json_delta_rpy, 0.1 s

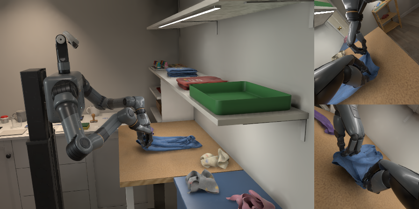R 459 -99 886, -1 1 -100, 95 31 -1, 0, tips 16 46 122, 24 57 125, 6 58 125, -13 51 121. L 464 46 889, 1 1 -100, -24 97 1, 1, tips 16 -51 121, 25 -66 125, 6 -70 124, -14 -64 121. Base. Camera 320 -1634 1463, 14 97 -22, 99 -15 -4

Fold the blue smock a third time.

{"right": {"position": {"x": -0.3, "y": 0.0, "z": 3.8}}, "left": {"position": {"x": -0.8, "y": 0.0, "z": 3.8}, "rotation": {"roll": 0.0, "pitch": 0.0, "yaw": 0.3}, "grip": 0.00}}
